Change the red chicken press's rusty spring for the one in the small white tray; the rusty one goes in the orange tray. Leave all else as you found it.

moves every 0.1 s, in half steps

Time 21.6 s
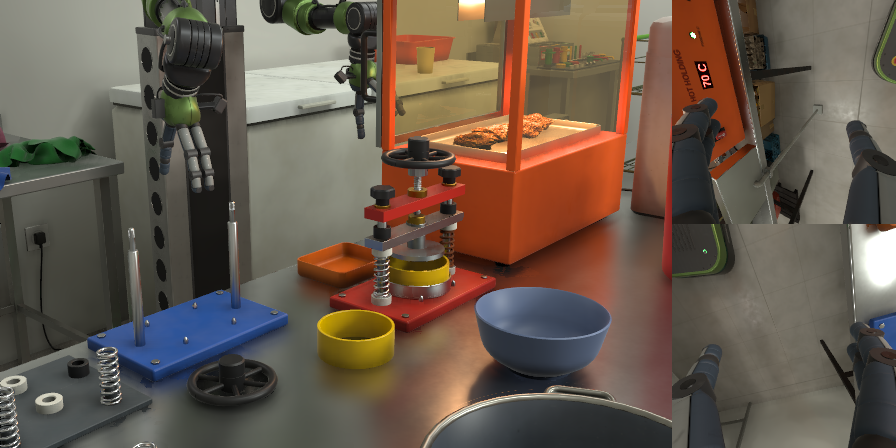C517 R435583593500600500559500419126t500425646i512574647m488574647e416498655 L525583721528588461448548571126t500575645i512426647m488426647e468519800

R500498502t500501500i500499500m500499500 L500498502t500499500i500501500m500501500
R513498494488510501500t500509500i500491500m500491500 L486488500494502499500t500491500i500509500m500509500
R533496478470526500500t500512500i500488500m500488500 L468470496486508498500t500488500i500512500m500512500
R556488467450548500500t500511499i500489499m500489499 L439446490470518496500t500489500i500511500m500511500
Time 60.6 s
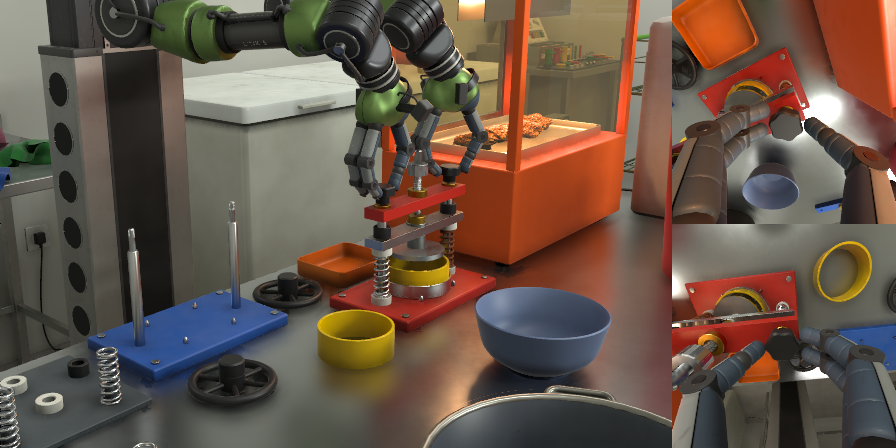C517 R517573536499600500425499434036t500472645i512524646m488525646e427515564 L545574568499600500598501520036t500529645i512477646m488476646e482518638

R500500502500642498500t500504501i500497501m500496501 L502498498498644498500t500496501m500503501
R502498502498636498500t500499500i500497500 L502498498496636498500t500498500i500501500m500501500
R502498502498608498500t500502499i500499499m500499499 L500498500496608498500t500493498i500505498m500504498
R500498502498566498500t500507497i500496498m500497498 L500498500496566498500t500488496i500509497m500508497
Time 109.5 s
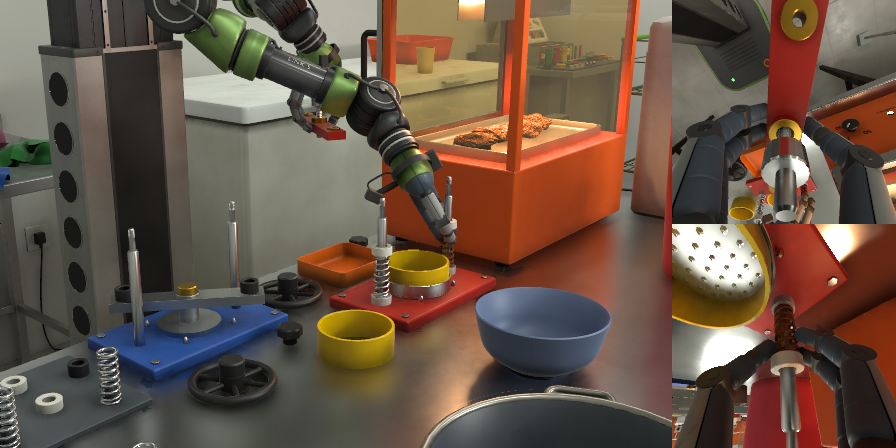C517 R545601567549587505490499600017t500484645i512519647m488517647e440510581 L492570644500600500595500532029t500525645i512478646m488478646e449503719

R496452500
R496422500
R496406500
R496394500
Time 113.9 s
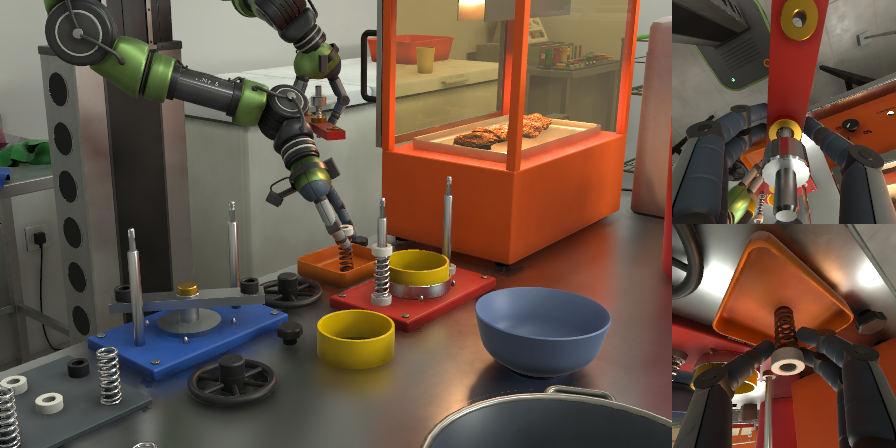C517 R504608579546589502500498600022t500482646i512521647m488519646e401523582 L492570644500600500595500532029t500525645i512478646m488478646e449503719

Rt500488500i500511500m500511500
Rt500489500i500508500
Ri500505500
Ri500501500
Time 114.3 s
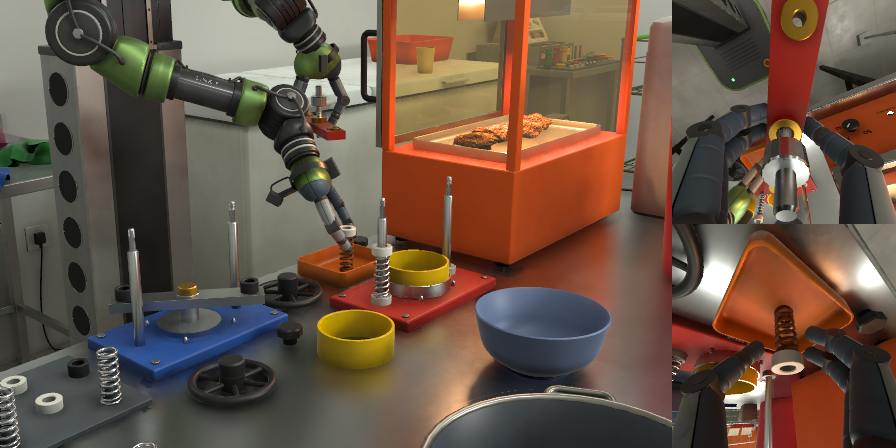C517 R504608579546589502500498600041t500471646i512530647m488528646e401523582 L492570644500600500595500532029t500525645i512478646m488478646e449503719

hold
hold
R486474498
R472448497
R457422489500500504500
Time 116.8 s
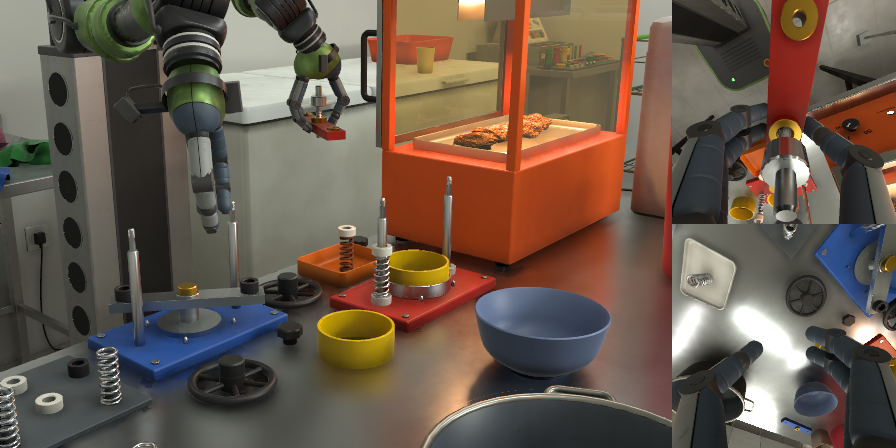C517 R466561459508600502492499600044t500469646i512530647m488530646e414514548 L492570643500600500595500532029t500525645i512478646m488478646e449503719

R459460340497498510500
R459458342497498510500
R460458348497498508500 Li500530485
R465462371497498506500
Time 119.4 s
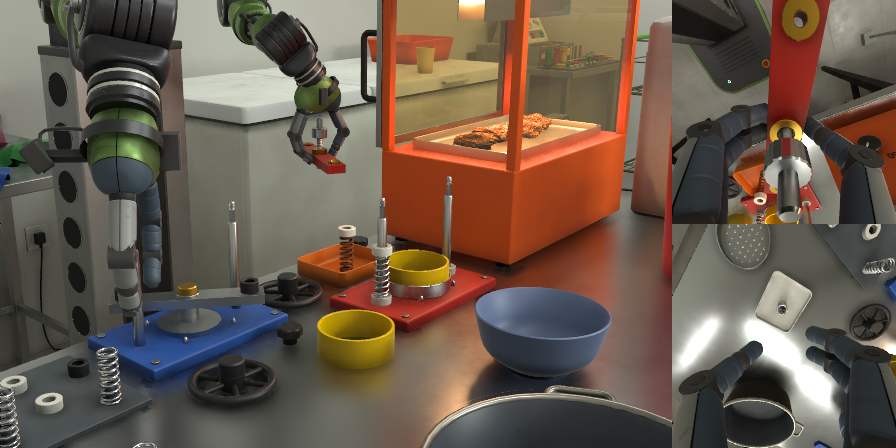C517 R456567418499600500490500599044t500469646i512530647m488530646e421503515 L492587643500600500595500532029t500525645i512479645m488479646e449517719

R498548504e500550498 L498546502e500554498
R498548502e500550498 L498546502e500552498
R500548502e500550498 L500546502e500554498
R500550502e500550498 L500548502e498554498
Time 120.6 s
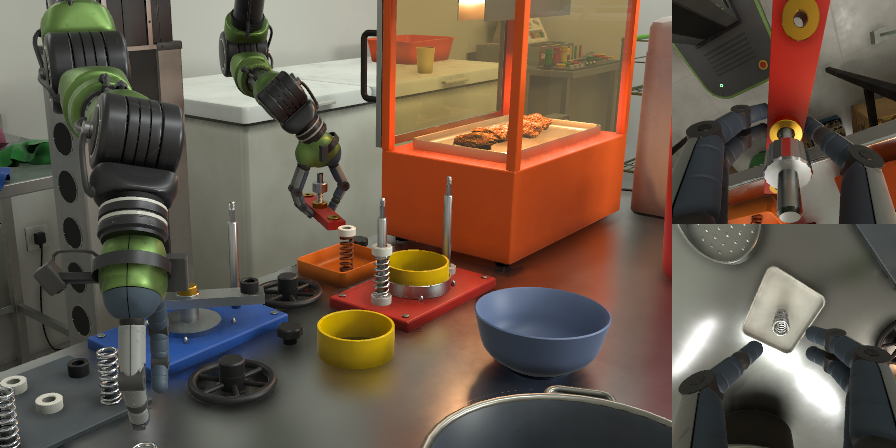C517 R456593418500600500490500599044t500469646i512530647m488530646e421531515 L492612643500600500595500532029t500525645i512479645m488479646e449544719

R498518502e500530498 L498518502e500532500
hold
hold
hold
R498516498
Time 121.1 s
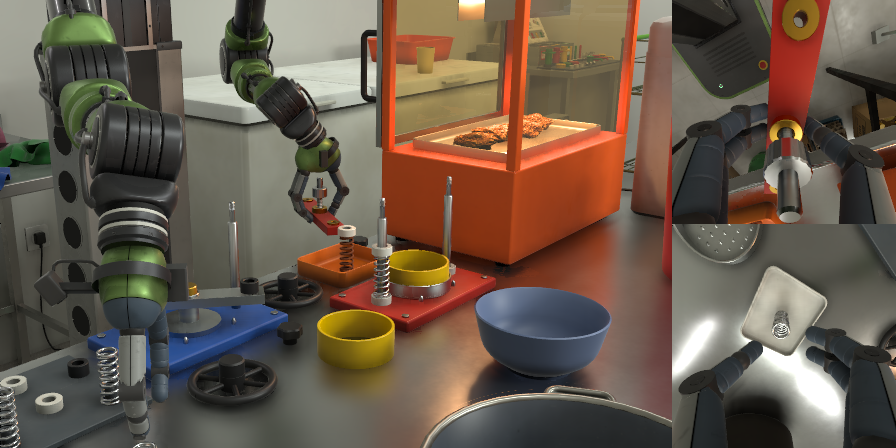C517 R456595418500600500490500599044t500469646i512530647m488530646e421535515 L492615643500600500595500532029t500525645i512479645m488479646e449548719

R499530496
R497542494 L500496500
R496542498
R498540500
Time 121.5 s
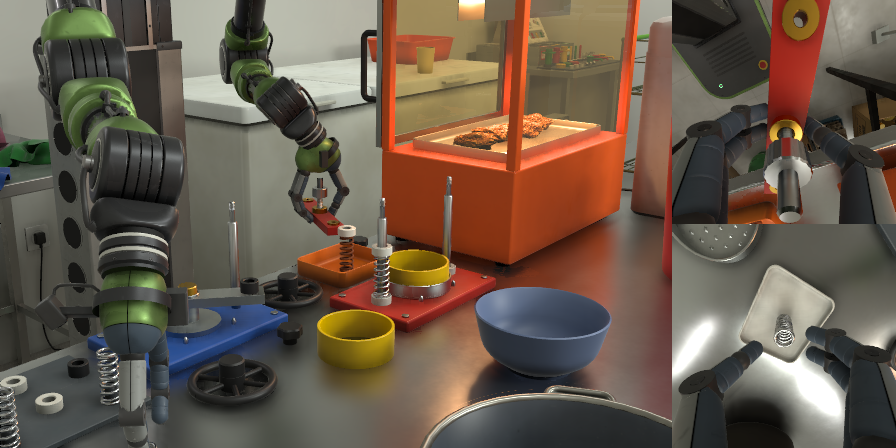C517 R456600417499600500490500599044t500469646i512530647m488530646e421533513 L492615643500600500595500532029t500525645i512479645m488479646e449548719

R498534502
R500522502
hold
Lt500466484i500529486m500528487
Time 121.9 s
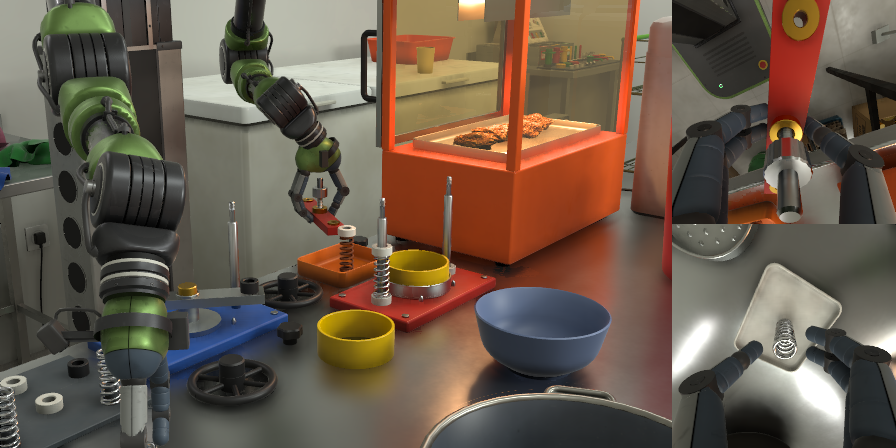C517 R456606417500600500490500599044t500469646i512530647m488530646e422531512 L492615643500600500595500532029t500525645i512479645m488479646e449548719

Rt500505500i500495500m500496500
Rm500495500
Rt500505500i500495500
Rt500505500i500495500m500496500
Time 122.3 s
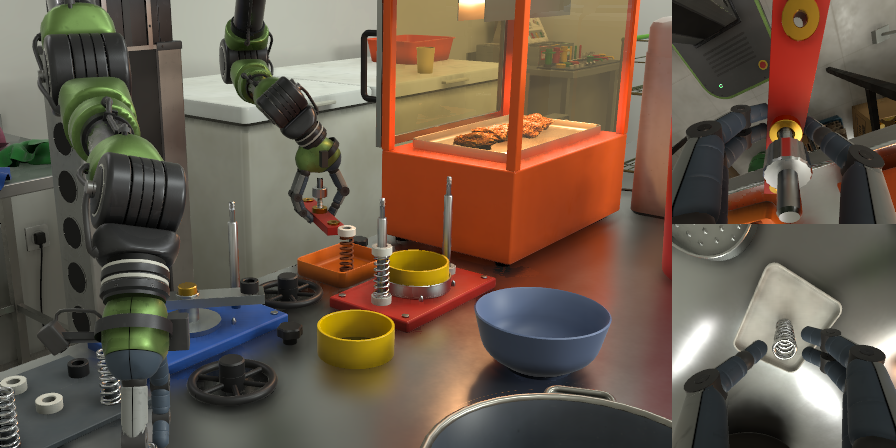C517 R456606417500600500490500599034t500475646i512525647m488525646e422531512 L492615643500600500595500532029t500525645i512479645m488479646e449548719

Rt500505500i500495500m500496500
Rt500505500i500495500m500496500
Rt500505500i500495500m500496500
Rt500505500i500495500m500496500
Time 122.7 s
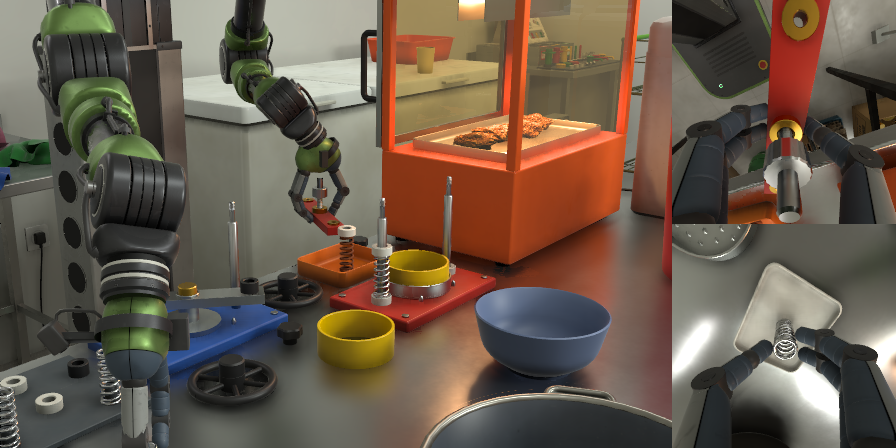C517 R456606417500600500490500599022t500481646i512519647m488521646e422531512 L492615643500600500595500532029t500525645i512479645m488479646e449548719

Rt500505500i500495500m500496500
Rt500501500i500498500m500496500
Ri500500499m500496500
Rt500502499i500498499m500501500
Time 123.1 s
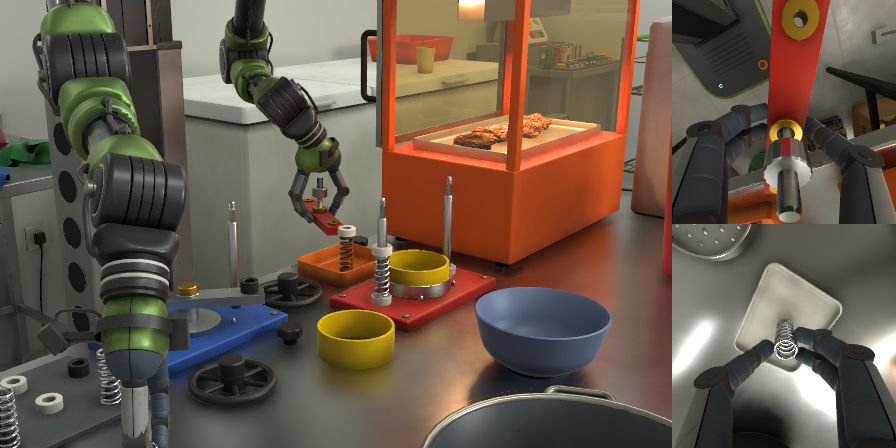C517 R456606417500600500490500599019t500481646i512518647m488517647e422531512 L492615643500600500595500532029t500525645i512479645m488479646e449548719

Rt500508497i500495498m500498499
Rt500512496i500491498m500494498
Rt500512495i500489497m500491497
Rt500511496
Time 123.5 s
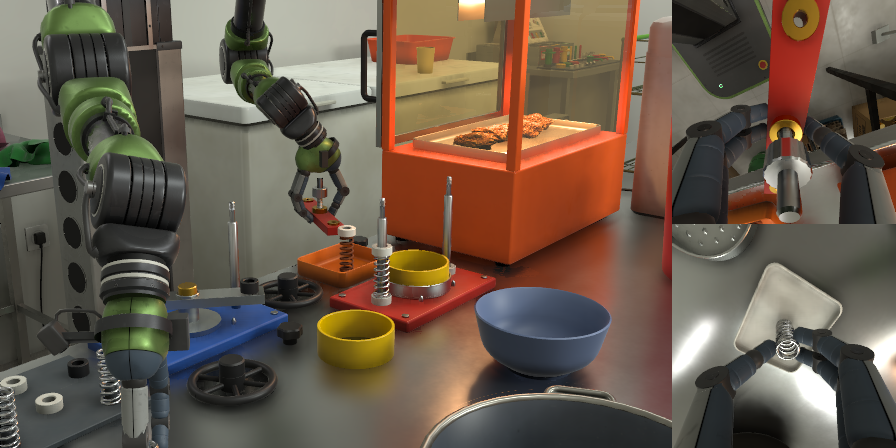C517 R456606417500600500490500599016t500485645i512518647m488518646e422531512 L492615643500600500595500532029t500525645i512479645m488479646e449548719

Ri500488496
Rm500491497
hold
Rt500511496
hold
R498492502i500488496m500491497e500490498 L500490502e500494498
R498480502e500480498 L500480502e500484498
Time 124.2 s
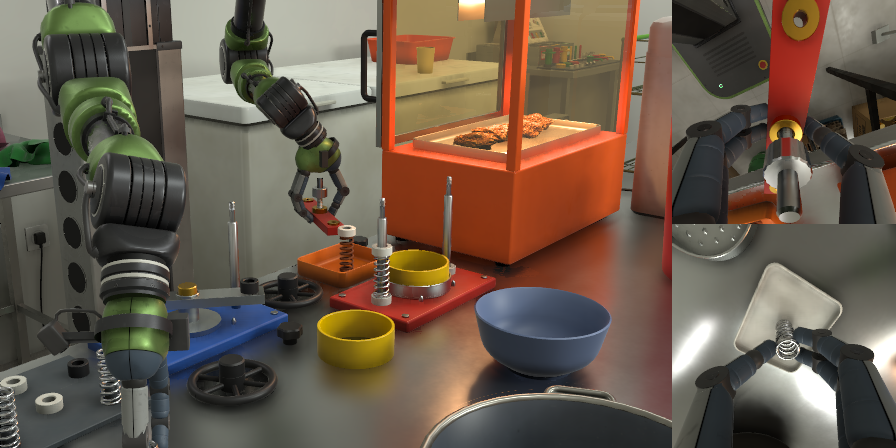C517 R456607417500600500490500599016t500485645i512518647m488517646e422531512 L492615643500600500595500532029t500525645i512479645m488479646e449548719

R498466502e500464498 L500464502e500470498
R500452502e500454498 L498452502e500458498
R500440504e500450500 L498440502e500450500
R500432504e500450502 L498432502e500448500
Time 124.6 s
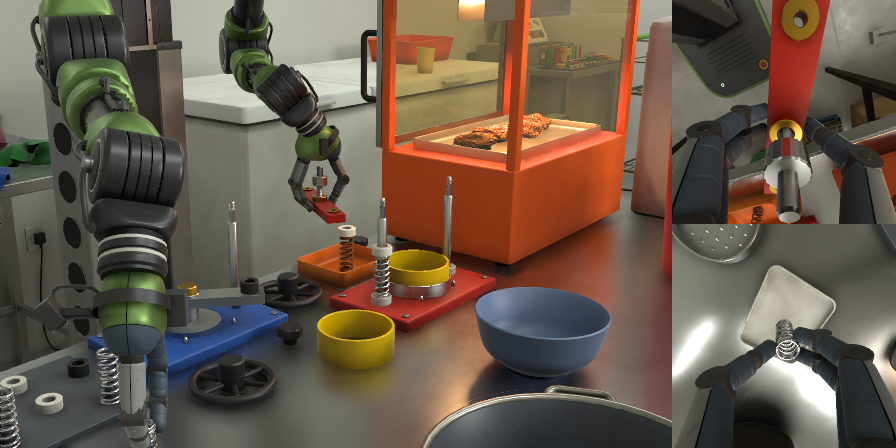C517 R456599416500600500490500599016t500485645i512518647m488517646e422525512 L492608643500600500595500532029t500525645i512479645m488479646e449541719

R500436504e500448500 L500436502e498448500
R500442502e500446498 L500440502e498448498
R498446502e500444498 L500444502e498450498
R498446502e500444498 L500444502e500450498
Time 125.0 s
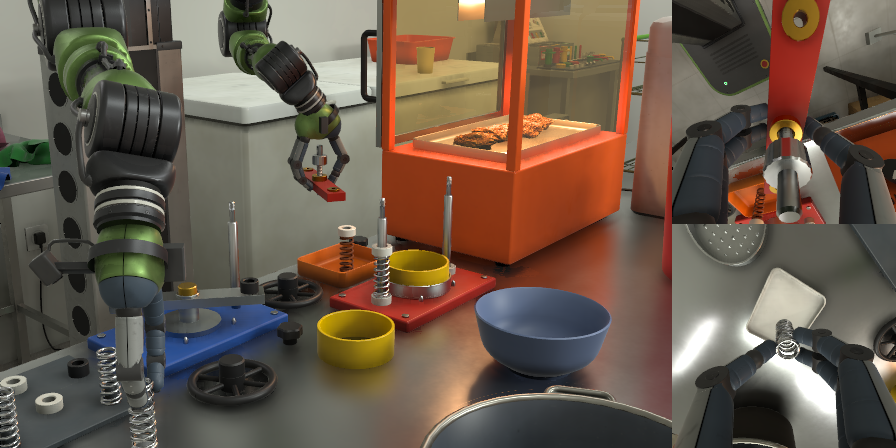C517 R456589417499600500490500599016t500485645i512518647m488517646e422516513 L492598643500600500595500532029t500525645i512479645m488479646e449532719

R498444502e500446498 L498444502e500448498
R500444502e500446498 L498444502e500448498
R500448502e502444498 L498446502e500450498
R500448504e502446498 L500446502e500450498
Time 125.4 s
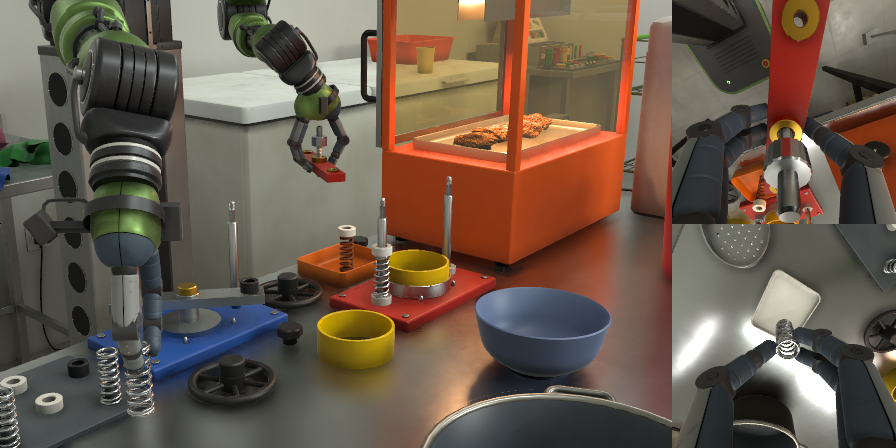C517 R456580416500600500490500599016t500485645i512518647m488517646e422507512 L492588643500600500595500532029t500525645i512479645m488479646e449523719

R498446504e500446498 L500444502e498450498
R498446502e500444498 L500446502e498448498
R498446502e500444498 L498444502e500448498
R500446502e502444498 L498446502e500448498
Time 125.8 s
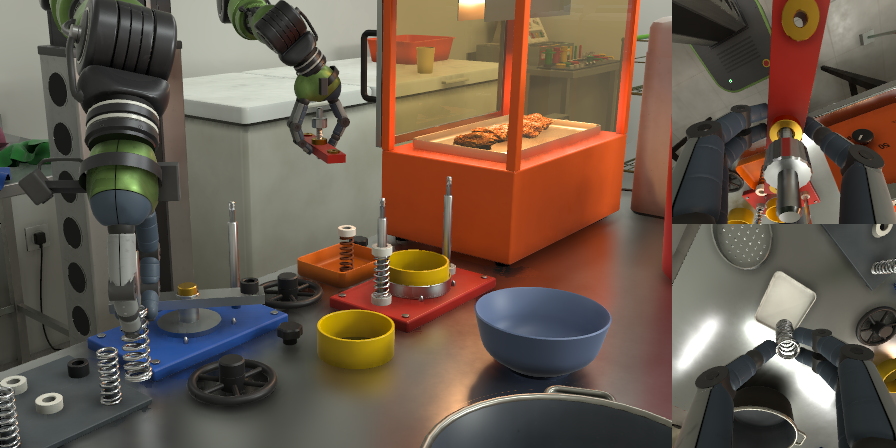C517 R456571417500600500490500599016t500485645i512518647m488517646e422498512 L492580643500600500595500532029t500525645i512479645m488479646e449514719

R500446504e502446498 L498444502e500450498
R500450504e502444496 L500450502e498450498
R498460504e503442494 L500460502e499452496
R498474502e503458494 L500474502
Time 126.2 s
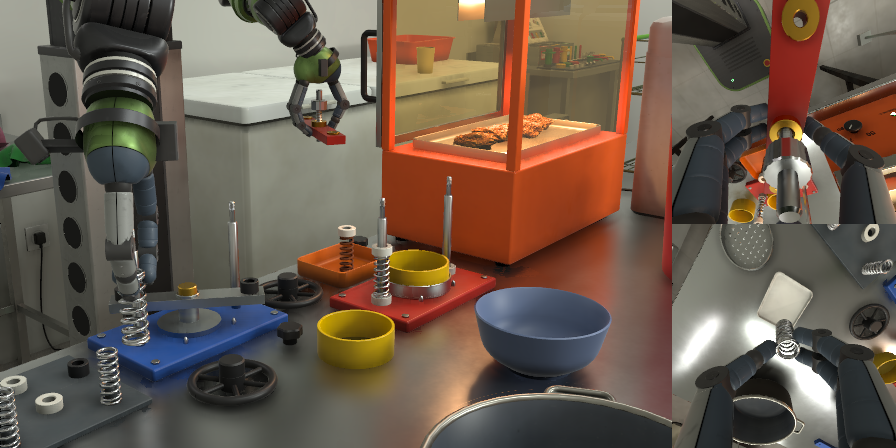C517 R456563417499600500490500599016t500485645i512518647m488517646e422489512 L492571643500600500595500532029t500525645i512479645m488479646e449505719

hold
hold
hold
hold
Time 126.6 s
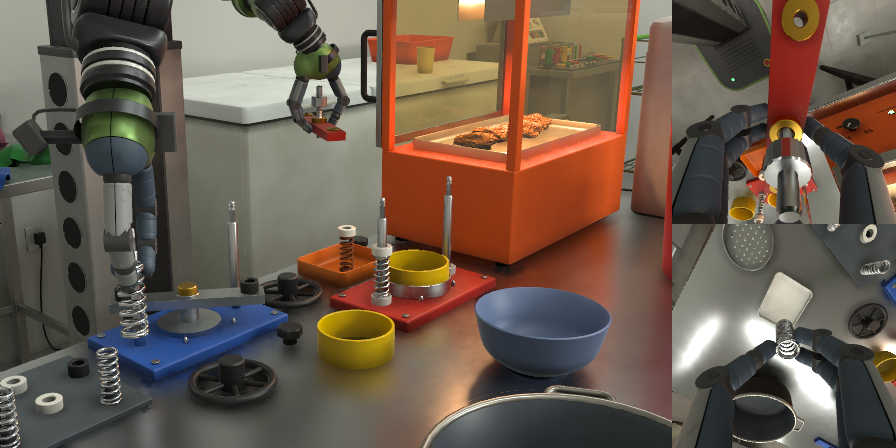C517 R456562416500600500490500599016t500485645i512518647m488517646e422486512 L492570643500600500595500532029t500525645i512479645m488479646e449503719

hold
R509496521500498500500
R523496543500496500500
R541496574500492500500
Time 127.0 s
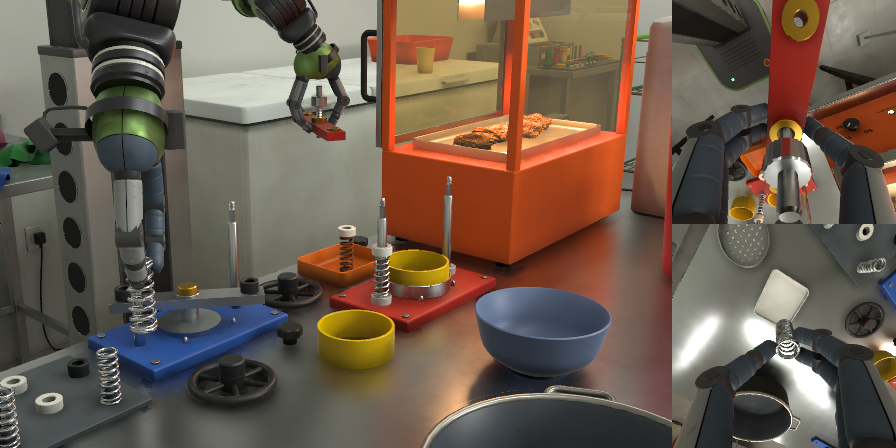C517 R458562420499600500489500599016t500485645i512518647m488517646e422489515 L492570643500600500595500532029t500525645i512479645m488479646e449503719

R553492593500488500500
R561490608500486500500
R565490613500484500500
R567490615500482500500
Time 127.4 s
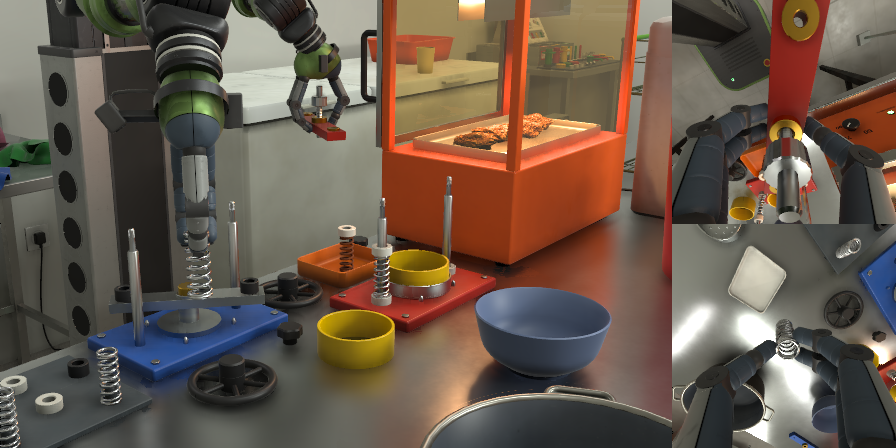C517 R467560436499600500481500598016t500485645i512518647m488517646e422502529 L492570643500600500595500532029t500525645i512479645m488479646e449503719

R567490615500482500500i500487495m500490496 L498496502
R567488613502482498500
R565486613502482498500
R565486613502480500500
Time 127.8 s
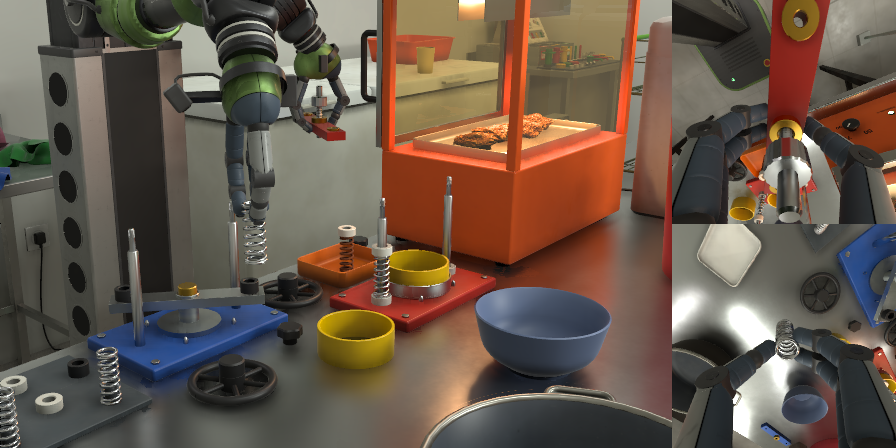C517 R480558458500600500469500595016t500484645i512517647m488517646e423509542 L492570643500600500595500532029t500525645i512479645m488479646e449503719

R565486615500480500500
R565486613500480500500
R565486613500480498500
R565486613502478500500
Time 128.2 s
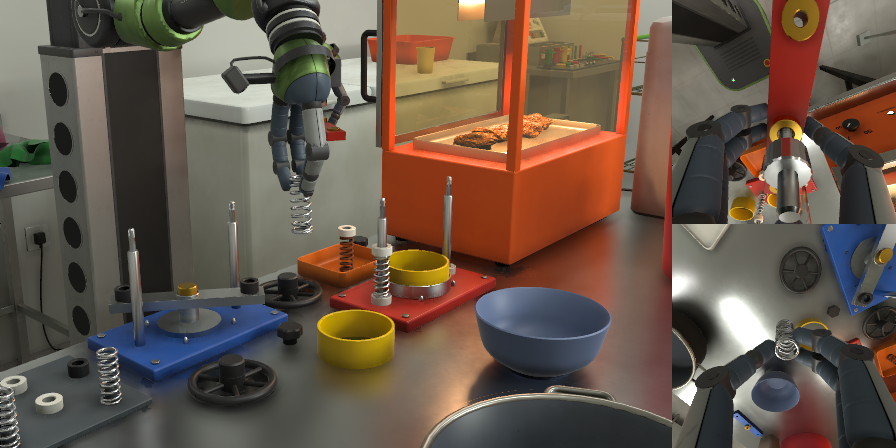C517 R492556478500600499458501591016t500484645i512517647m488517646e423513552 L492570643500600500595500532029t500525645i512479645m488479646e449503719

R565488613502478500500
R565488613502478500500
R565486611500478498500
R565486613500476498500
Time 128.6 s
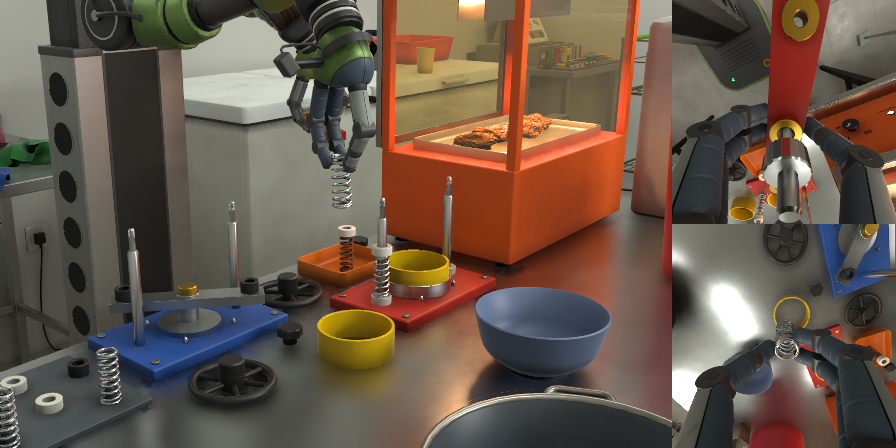C517 R504554497500600499446500584016t500484645i512517647m488517646e424515559 L492570643500600500595500532029t500525645i512479645m488479646e449503719

R565488613502476500500
R565488613502476500500
R565488613502476500500
R565490613500474498500
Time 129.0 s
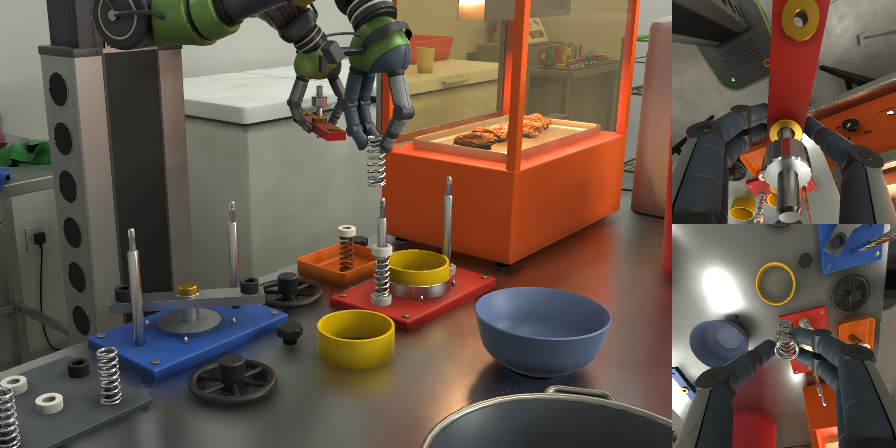C517 R516553517499600500434500575016t500484645i512517647m488517646e427515565 L492570643500600500595500532029t500525645i512479645m488479646e449503719

R565490613500474498500
R565492613500472498500
R565492613502472500500
R565494611502472500500
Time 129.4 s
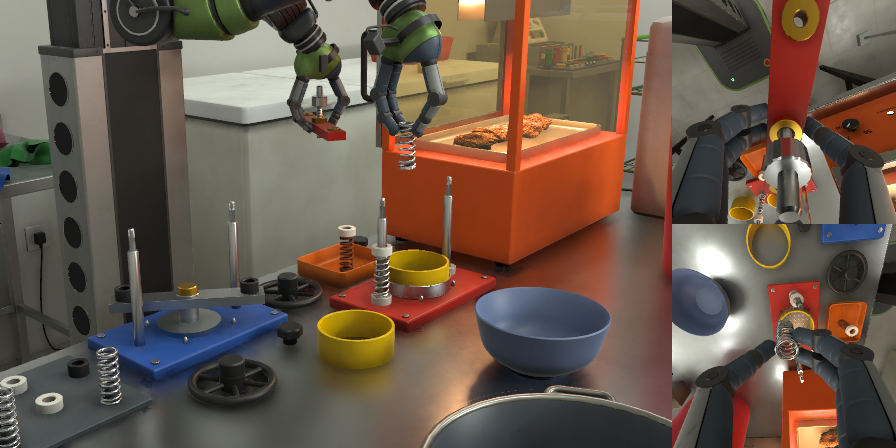C517 R527551536500600499423500563016t500484645i512517647m488517646e431514570 L492570643500600500595500532029t500525645i512479645m488479646e449503719

R565498611502472500500
R563504612500470498500
R563508610500468498500
R558518604500466498500
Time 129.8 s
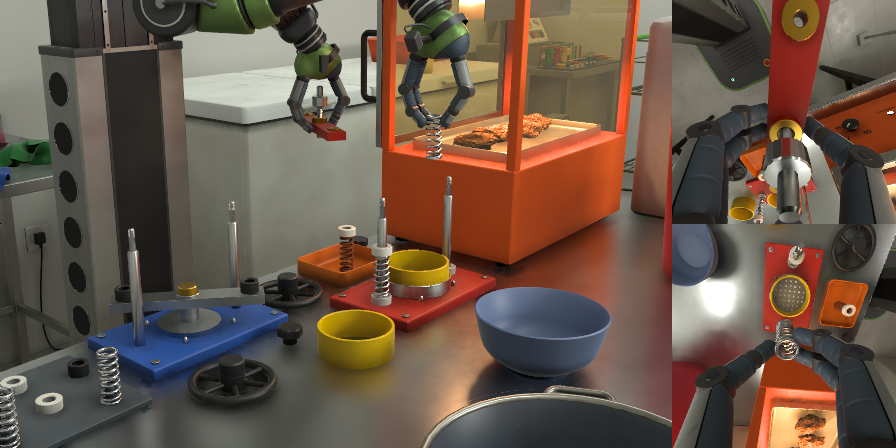C517 R539553556500600499412500548016t500484645i512517647m488517646e438511575 L492570643500600500595500532029t500525645i512479645m488479646e449503719

R553526593502466498500 Lt500465484i500528487
R536536569502470498500
R523538543502478498500
R508528519500486498500
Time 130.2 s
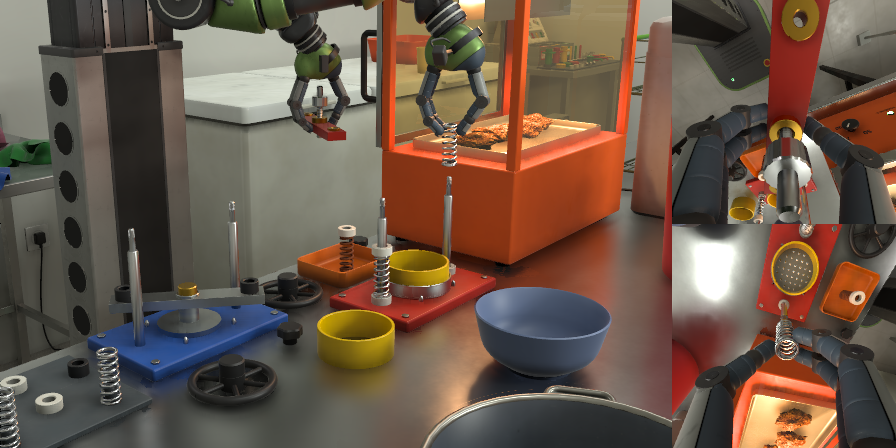C517 R546559568500600500406500533016t500484645i512517647m488517646e443509578 L492570644500600500595500532029t500525645i512479645m488479646e449503719

hold
hold
R496498500
hold
hold
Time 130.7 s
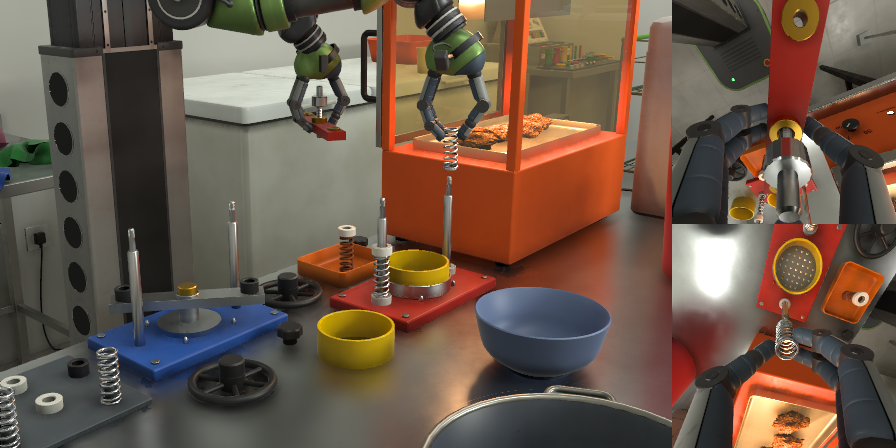C517 R546560568500600500405500531016t500484645i512517647m488517646e443509578 L492570643500600500595500532029t500525645i512479645m488479646e449503719

hold
R496498498
R494498497
hold
hold
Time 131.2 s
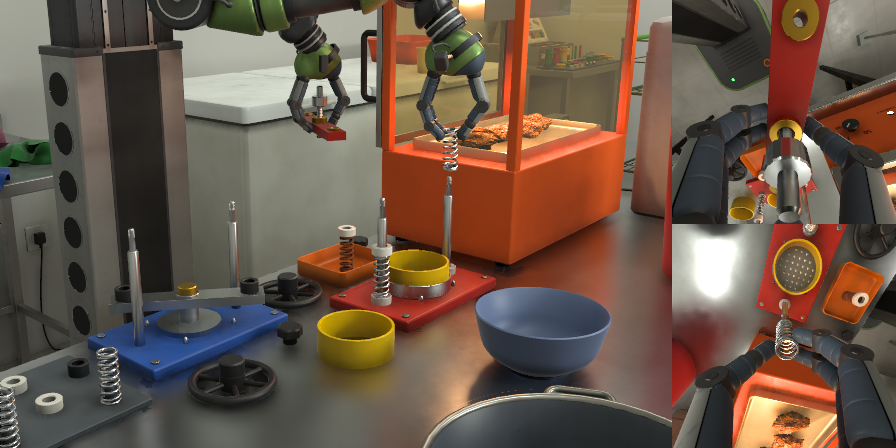C517 R546560568500600500405500531016t500484645i512517647m488517646e442509578 L492570643500600500595500532029t500525645i512479645m488479646e449503719

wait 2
R496502500
R496506500
R494510499
R494512499
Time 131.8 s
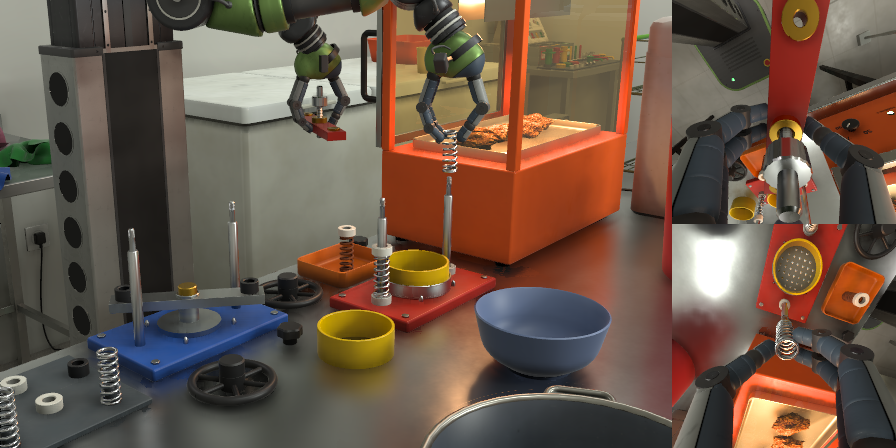C517 R546561568500600500405500531016t500484645i512517647m488517646e442509578 L492570643500600500595500532029t500525645i512479645m488479646e449503719

R494512501
R496512501
R498512502
R498512500
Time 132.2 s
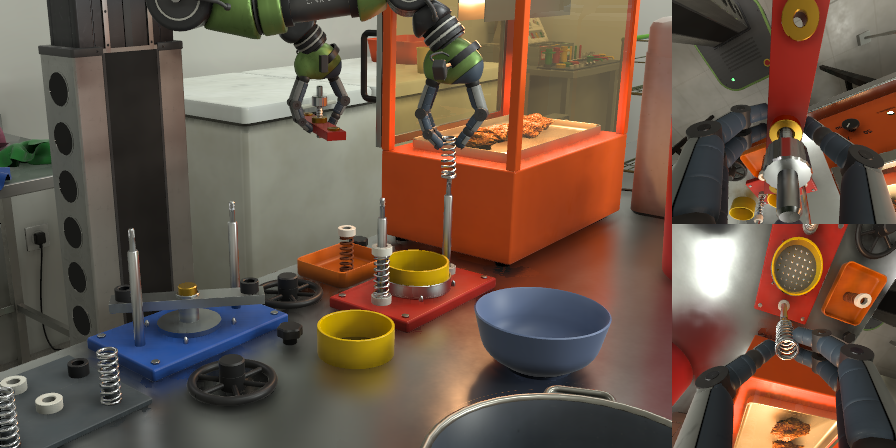C517 R545563568500600500405500531016t500484645i512517647m488517646e442509578 L492570643500600500595500532029t500525645i512479645m488479646e449503719

R498510500
R496510500
R496512500
R496512500
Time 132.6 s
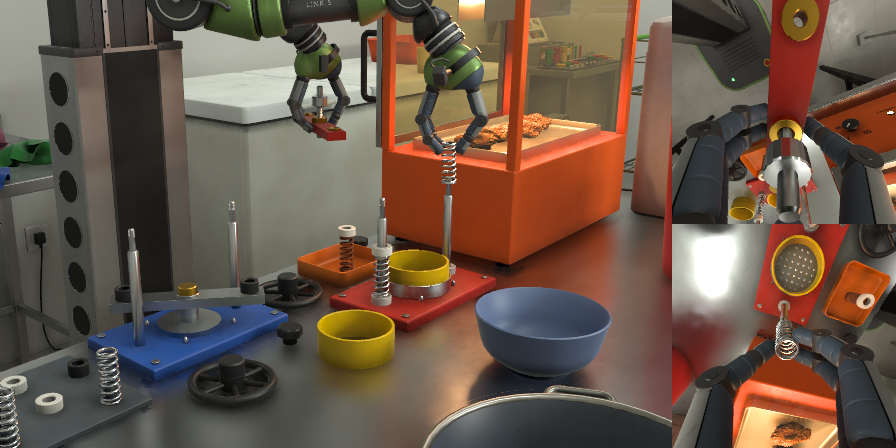C517 R546565568500600500405500531016t500484645i512517647m488517646e442509578 L492570643500600500595500532029t500525645i512479645m488479646e449503719

R496512500
R496510500
R496512500
R496512500t500510497
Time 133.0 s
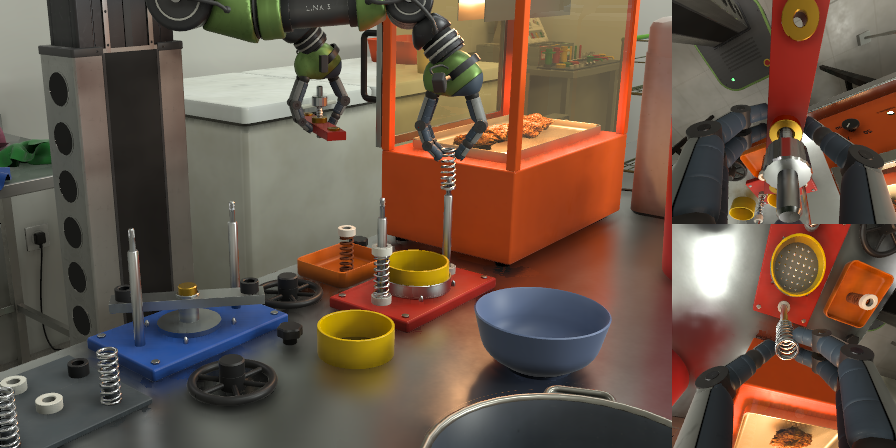C517 R545568568500600500405500531016t500484645i512517647m488517646e442509578 L492570643500600500595500532029t500525645i512479645m488479646e449503719

R498512500
R498510500
R498510500
R496510500
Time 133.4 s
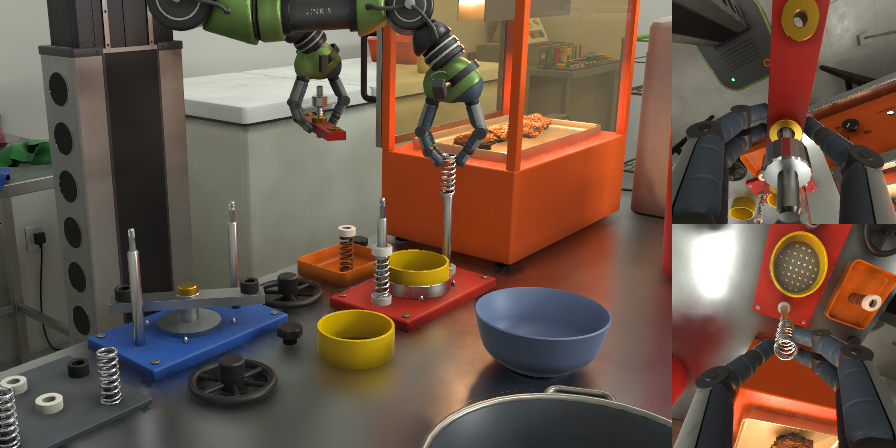C517 R546571568500600500405500531016t500483646i512516646m488516645e442509578 L492570643500600500595500532029t500525645i512479645m488479646e449503719

R496506500t500512495m500492497
hold
hold
hold
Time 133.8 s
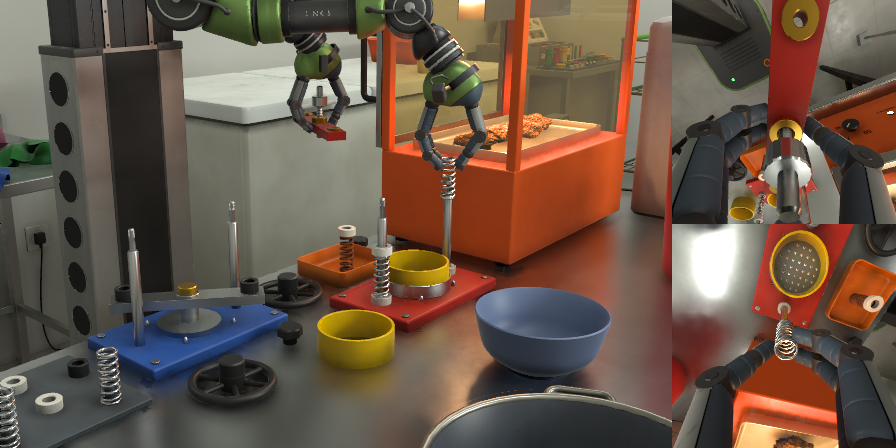C517 R545572568500600500405500531016t500484645i512517646m488516645e442509578 L492570643500600500595500532029t500525645i512479645m488479646e449503719

R498514500
R500530500
R500546500
R500552500
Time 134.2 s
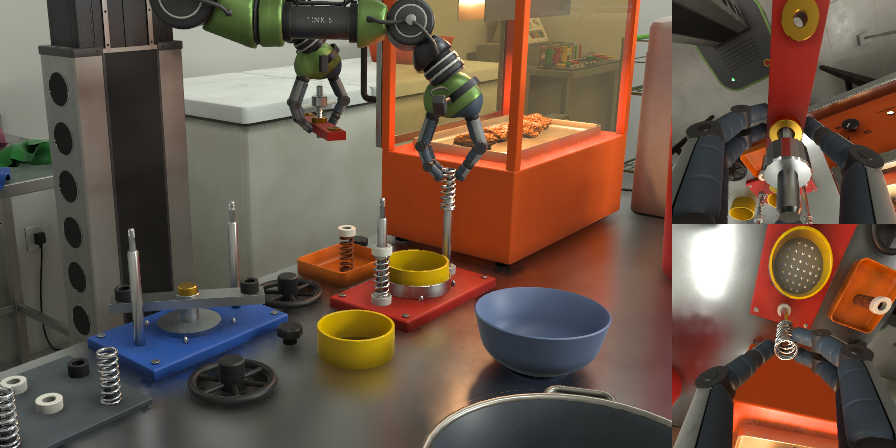C517 R546576568500600500405500531016t500484645i512517646m488516645e443509578 L492570643500600500595500532029t500525645i512479645m488479646e449503719

R498560500
R498568500500500500500
R496574500
R496574500
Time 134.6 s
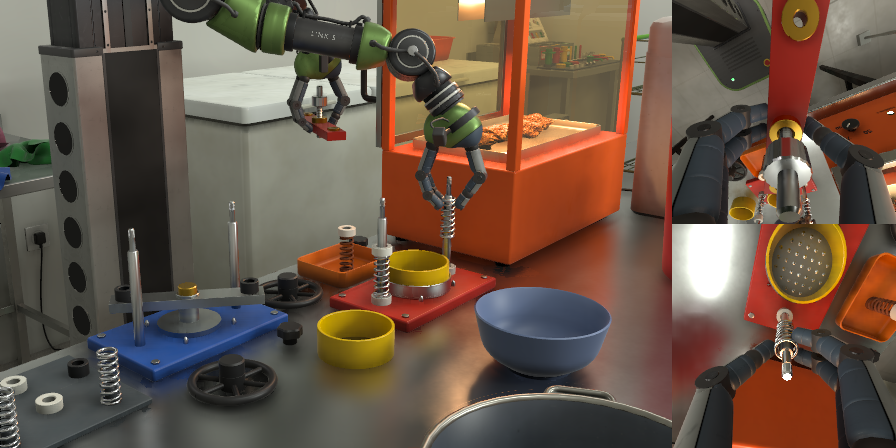C517 R546589568500600500405500531016t500484645i512517646m488516645e447506578 L492570643500600500595500532029t500525645i512479645m488479646e449503719

R496566500
R498554500
R498538500
R496526500t500509497i500491497m500494498
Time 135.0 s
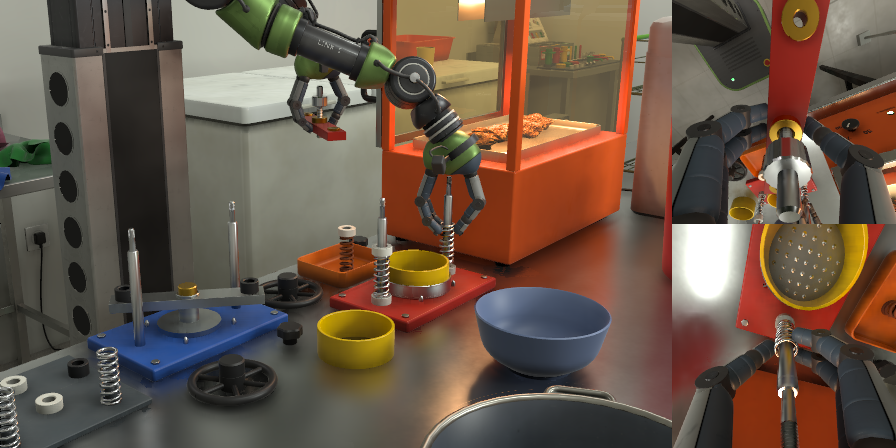C517 R546599568500600500405500531016t500484645i512517646m488516645e453501578 L492570643500600500595500532029t500525645i512479645m488479646e449503719

R496512500t500503499i500497499m500498499
Rt500499500i500501500m500501500
Rt500498500i500502500m500502500
Rt500497500i500503500m500503500
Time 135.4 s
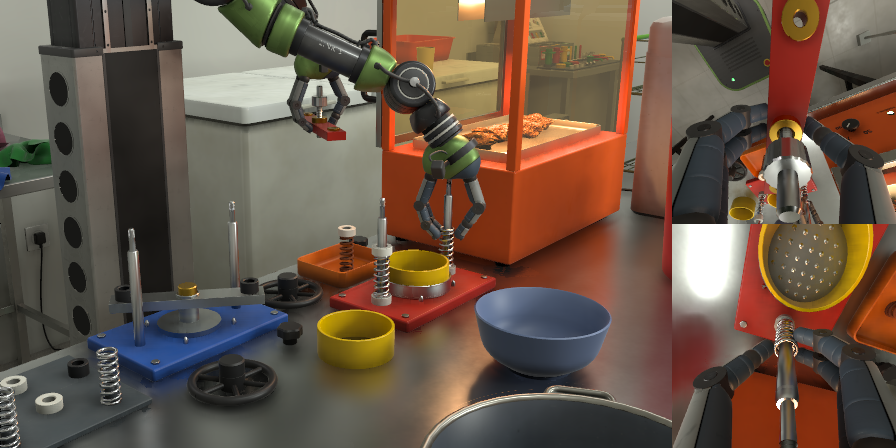C517 R546600568500600500405500531019t500482646i512518647m488518646e455500577 L492570643500600500595500532029t500525645i512479645m488479646e449503719

Rt500496500i500504500m500504500
Rt500488500i500511500m500512501
R498498500m500510501
hold
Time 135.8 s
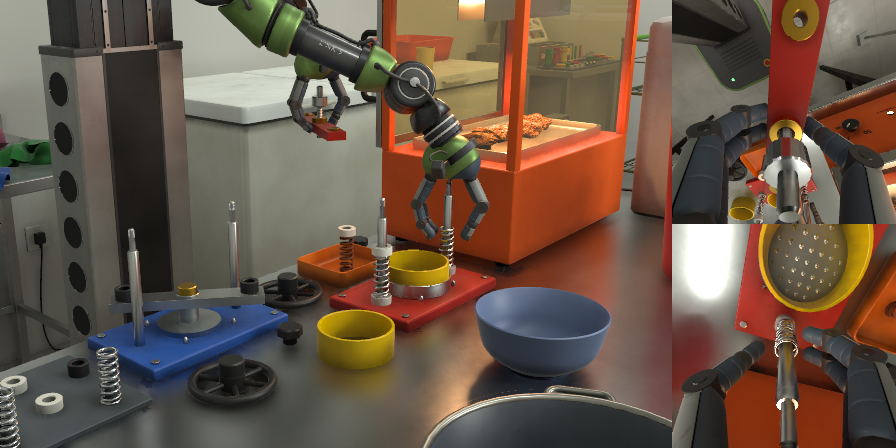C517 R546600568500600500405500531040t500470646i512528647m488528646e455500577 L492570643500600500595500532029t500525645i512479645m488479646e449503719

hold
hold
hold
R496472500
R496442500
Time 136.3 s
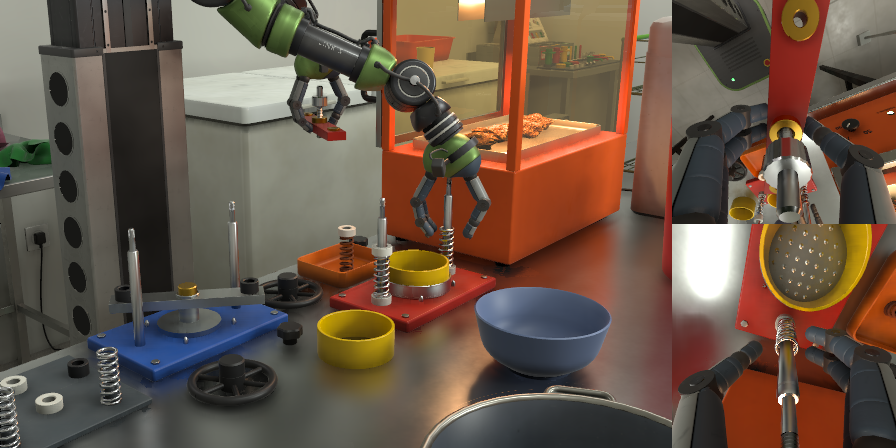C517 R546598567500600500405500531044t500469646i512530647m488529647e454501578 L492570643500600500595500532029t500525645i512479645m488479646e449503719

R496412500
R494398501
R496392501502500500500
R492394499504502500500
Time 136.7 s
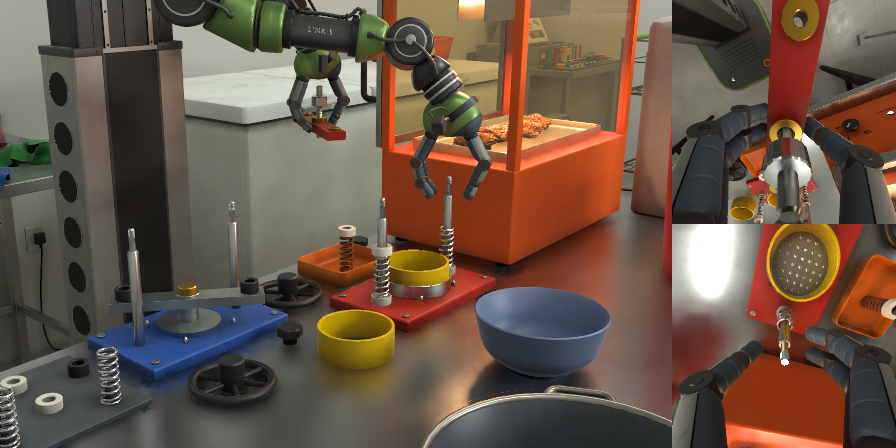C517 R546581568500600500405500531044t500469646i512530647m488529647e445508578 L492570643500600500595500532029t500525645i512479645m488479646e449503719

R474402495510508497500
R446418495517516496500
R411450503519526496500
R381486514516534500500
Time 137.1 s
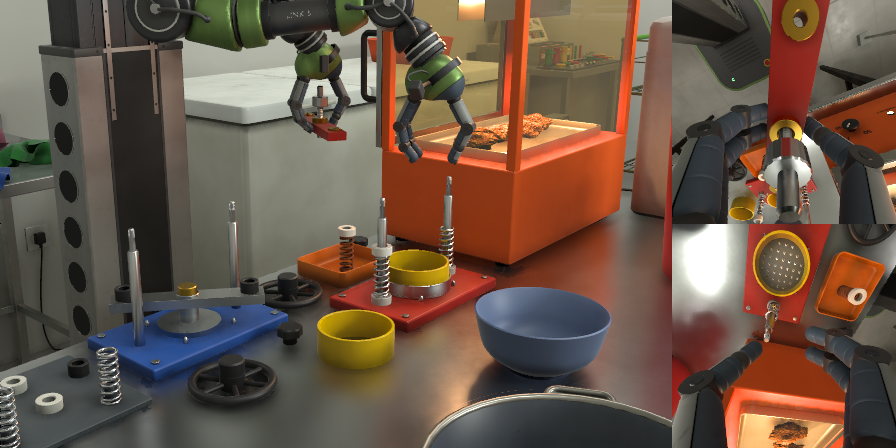C517 R536568568503600509409499541044t500469646i512530647m488529647e435513577 L492570643500600500595500532029t500525645i512479645m488479646e449503719

R364530528512540503500
R362562540505542505500
R371586549497542506500
R387596553491540507500
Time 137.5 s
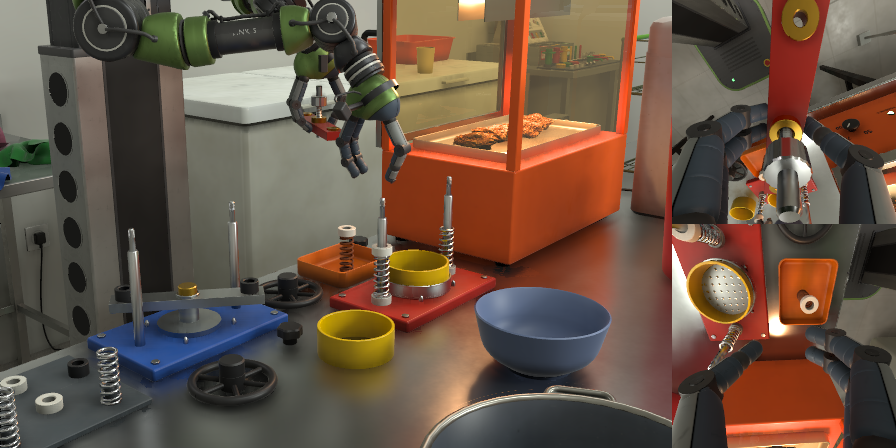C517 R513579574503599511422496562044t500469646i512530647m488529647e414521580 L492570643500600500595500532029t500525645i512479645m488479646e449503719

R416592544483536508500
R446578534481528508500
R474550519485518504500
hold
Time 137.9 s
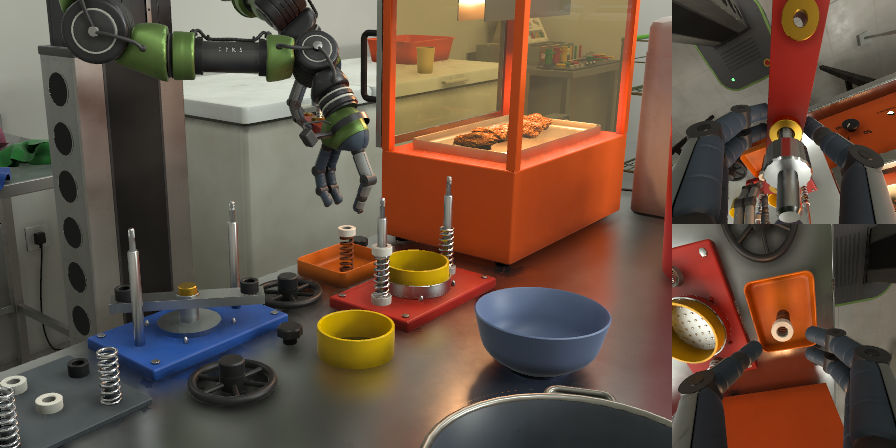C517 R504591580500600501432499574044t500469646i512530647m488529647e407522583 L492570644500600500595500532029t500525645i512479645m488479646e449503719

hold
hold
hold
R500522498
R502546496500500502500
